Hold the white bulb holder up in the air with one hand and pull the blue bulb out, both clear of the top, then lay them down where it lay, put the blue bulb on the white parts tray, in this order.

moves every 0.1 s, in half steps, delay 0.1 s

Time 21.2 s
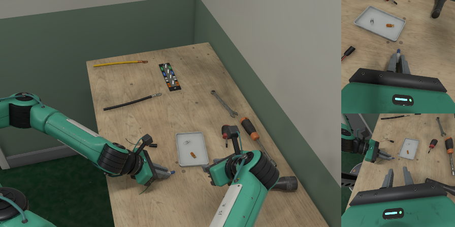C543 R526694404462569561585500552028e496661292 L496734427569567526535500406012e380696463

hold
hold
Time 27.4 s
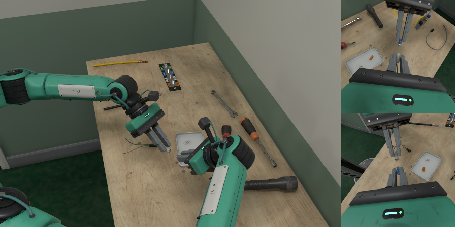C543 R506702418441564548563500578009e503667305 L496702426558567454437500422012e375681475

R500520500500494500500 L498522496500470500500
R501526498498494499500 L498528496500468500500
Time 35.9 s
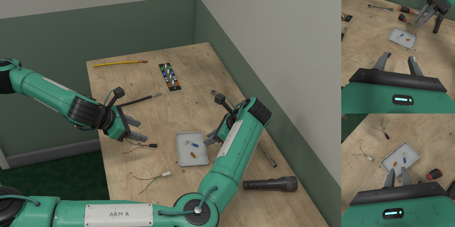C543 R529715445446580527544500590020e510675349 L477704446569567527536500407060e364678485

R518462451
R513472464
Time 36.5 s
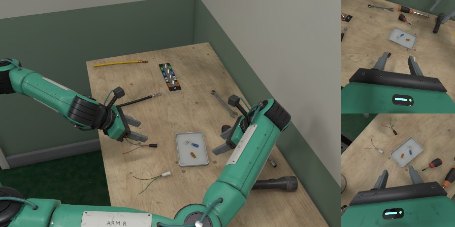C543 R536704431446580526544500590060e511671342 L477704446569567527536500407060e364678485

hold
hold
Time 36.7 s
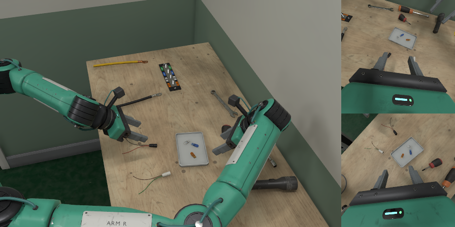C543 R536704431446580526544500590060e511671342 L477704446569567527536500407060e364678485

hold
hold
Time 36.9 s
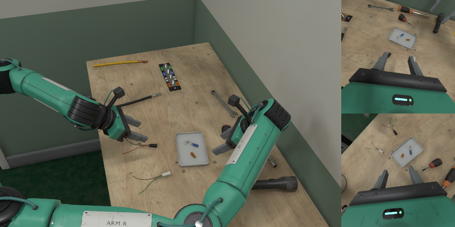C543 R536704431446580526544500590060e511671342 L477704446569567527536500407060e364678485

hold
hold
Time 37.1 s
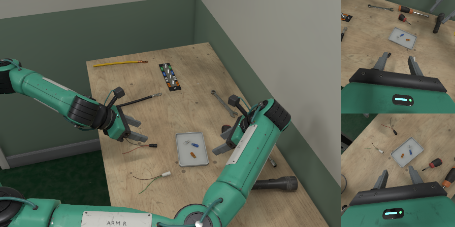C543 R536704431446580526544500590060e511671342 L477704446569567527536500407060e364678485

hold
hold
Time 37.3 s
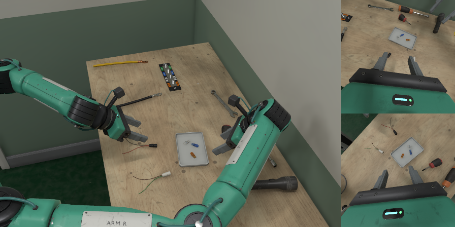C543 R536704431446580526544500590060e511671342 L477704446569567527536500407060e364678485

done
